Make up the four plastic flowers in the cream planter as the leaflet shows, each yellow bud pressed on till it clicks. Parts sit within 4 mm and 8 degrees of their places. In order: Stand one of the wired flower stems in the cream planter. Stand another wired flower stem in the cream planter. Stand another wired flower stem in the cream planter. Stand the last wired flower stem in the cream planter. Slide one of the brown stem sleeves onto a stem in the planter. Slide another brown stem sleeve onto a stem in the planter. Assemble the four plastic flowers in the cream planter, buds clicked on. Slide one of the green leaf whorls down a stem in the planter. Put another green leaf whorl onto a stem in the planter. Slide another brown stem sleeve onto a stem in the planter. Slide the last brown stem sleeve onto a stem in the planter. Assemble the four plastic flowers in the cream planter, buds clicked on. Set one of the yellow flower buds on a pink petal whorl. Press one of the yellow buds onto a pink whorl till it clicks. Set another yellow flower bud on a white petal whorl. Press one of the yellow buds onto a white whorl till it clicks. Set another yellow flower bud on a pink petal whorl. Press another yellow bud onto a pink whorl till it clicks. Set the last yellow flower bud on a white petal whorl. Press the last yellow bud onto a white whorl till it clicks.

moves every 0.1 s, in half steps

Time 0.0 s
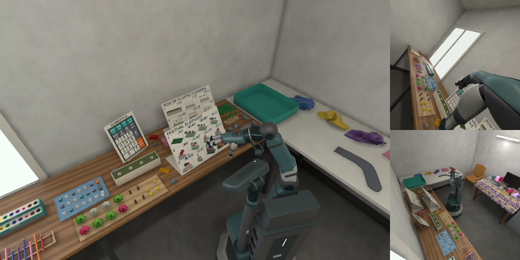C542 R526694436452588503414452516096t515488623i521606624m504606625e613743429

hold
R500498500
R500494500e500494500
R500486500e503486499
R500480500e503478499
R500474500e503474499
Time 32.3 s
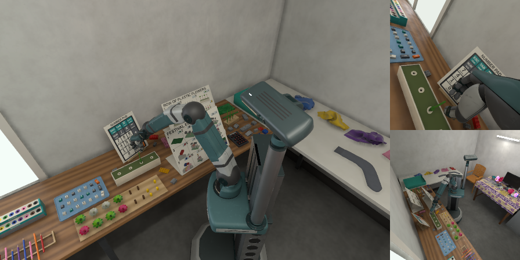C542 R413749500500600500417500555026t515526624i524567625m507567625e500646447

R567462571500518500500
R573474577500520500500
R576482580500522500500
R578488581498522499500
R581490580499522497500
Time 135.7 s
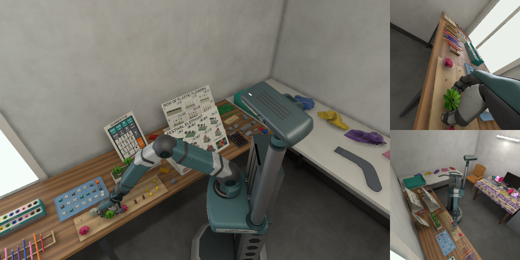C542 R381786413500600500400500496052t515514624i524581626m506580626e468668420

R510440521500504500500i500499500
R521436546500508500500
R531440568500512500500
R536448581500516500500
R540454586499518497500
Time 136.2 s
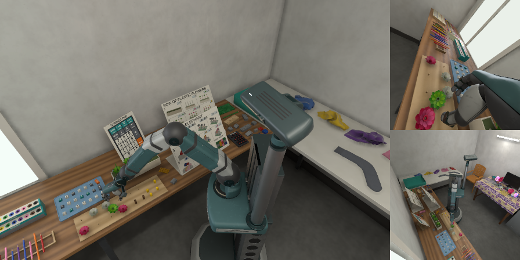C542 R388769429500600500400500507051t515514624i524580626m506580626e479656426

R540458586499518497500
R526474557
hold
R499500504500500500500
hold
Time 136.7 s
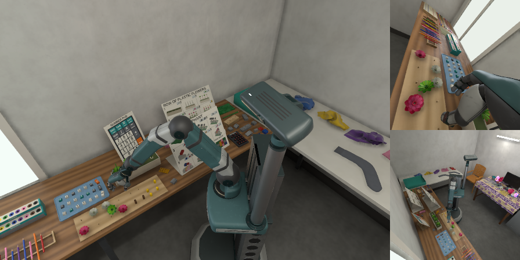C542 R393764438500600500401500513051t515514624i524580626m506580626e485651430

hold
R496504492500498500500t500508500i500492500m500491500 B500500500
R489510480500496500500t500512500i500488500m500487500
R483518471500494500500t500511500i500488500m500487499
R478522465500492500500t500510500i500487500m500487499
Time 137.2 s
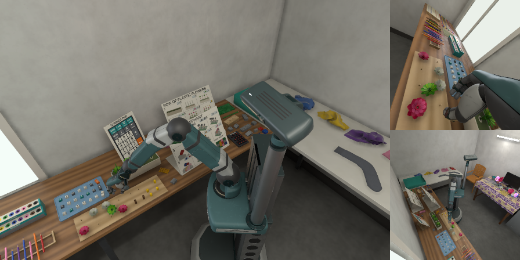C542 R390767434500600500400500510028t515525624i524568626m506567625e483653429

R470528452500490500500t500510500i500488500m500489500
R467534443500488500500t500510500i500494500m500495500
R467536443500490500500t500501500
R471534451499492502500t500499500i500497500m500498500
R479532464499494502500t500503500i500498500m500498500
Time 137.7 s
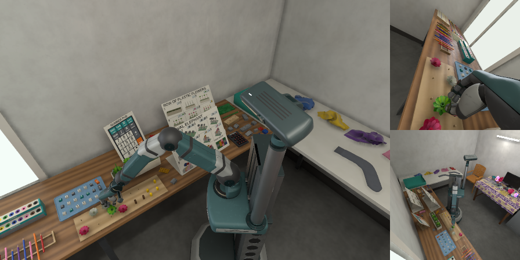C542 R382776420500600500400500501012t515531624i524558626m506559625e474661424

R488526479t500502500m500499500
R495518489500498500500t500504500m500499500
R499510494
hold
R500502500
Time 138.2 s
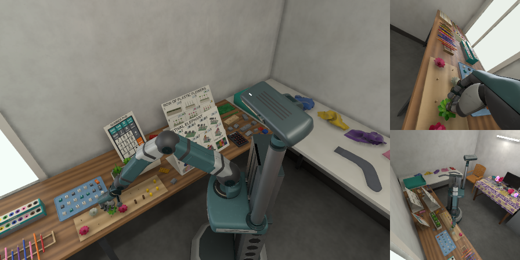C542 R381780418500600500400500499007t515536624i524558626m506557625e471664423

R500512500
R500522500
R500524500
R500522500
R500516500
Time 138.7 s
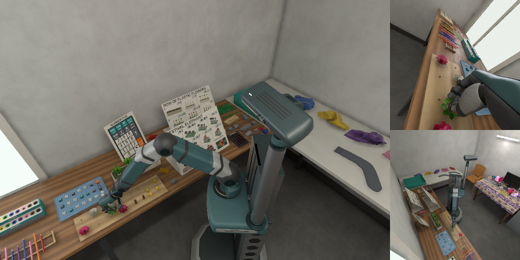C542 R381785418501600500400501499006t515536624i524558626m506557625e469667422

R500512500
hold
Rm500501500
hold
Rm500502500
Rm500502501
hold
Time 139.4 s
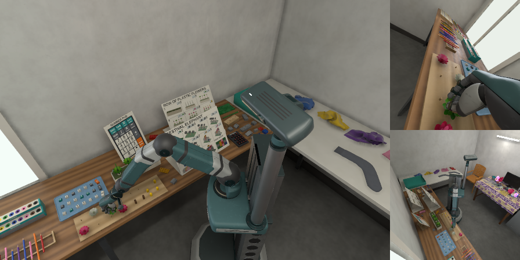C542 R380786418500600500400500499005t515537624i524558626m506557625e468668422

R501502498t499498500m500502501
R503502495500498500500m500502501
R504502491m500502501
R504500491500498500500t500498501m500502501
R503500492
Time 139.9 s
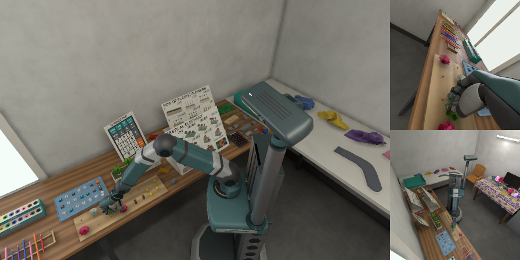C542 R381786416500600500400500498008t514535624i524558626m506559626e468667422

R502498494m500499500
R499496497t501501500
R500492500
R500490500
R499492502
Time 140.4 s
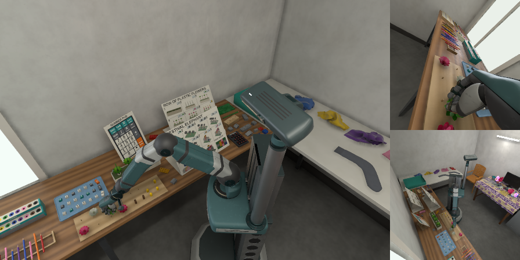C542 R381785416500600500400500498007t515536625i524558626m506557626e469666422

R498494503
R497496508
R499498509500502500500
R500500510
R500500510
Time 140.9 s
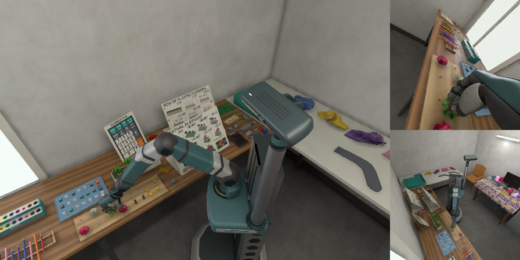C542 R381784418500600500400500499007t515536625i524558626m506557626e469666422

R500500510500502500500
R499500512
R501500513500502500500
R501500513
R500498510500502500500
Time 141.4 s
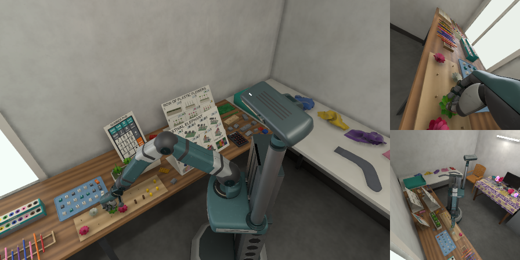C542 R381784421500600500400500501007t515536625i524558626m506557626e469666424

R500500507
hold
hold
Rm500501500
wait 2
R500496500
R500492500
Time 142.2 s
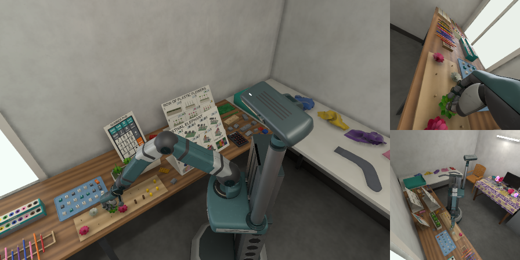C542 R381783421500600500400500501007t515536625i524557626m506557625e469666424

R501484498
R504476498
R507470493
R509466487500498500500
R508474488
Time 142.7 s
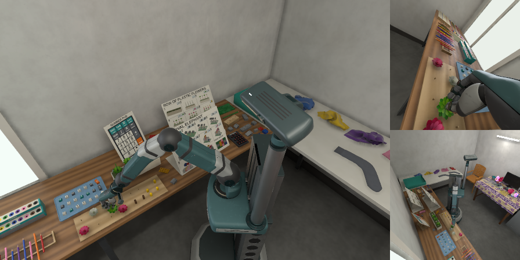C542 R383776419500600500400500500007t515536625i524557626m506558625e473661423

R505484493500498500500
R502494497
hold
hold
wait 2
R501500498507490505500t500489500i500511500m500511500
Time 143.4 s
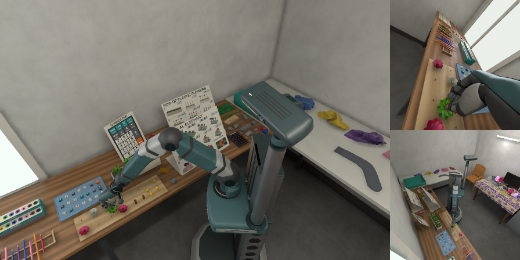C542 R383775419500600500400500500007t515536625i524557626m506558625e475660423

R503502499514480507500t500477500i500522500m500523500
R503502499519476508500t500474500i500525500m500526500
R502502497519476508500i500518500
R502504497519476508500
R502504497519478508500
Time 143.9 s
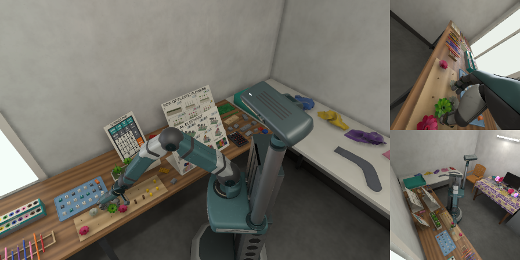C542 R383775419491598515403495478061t515509625i524584626m506585626e475660422

R504504498519478508500
R504504498519478508500
R504502498519478508500
R504504498519478508500
R504504498520478509500
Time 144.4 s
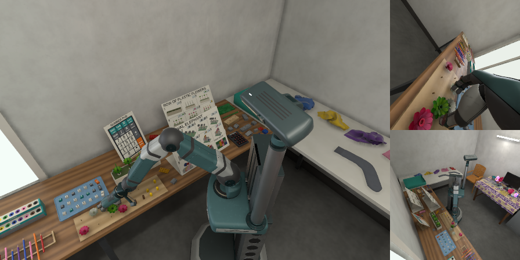C542 R384776419479593530410493457062t515508625i524585626m506586625e475659421

R503504499520480509500
R503504499520480509500
R503506499519482508500
R503508499511488505500
R501512498
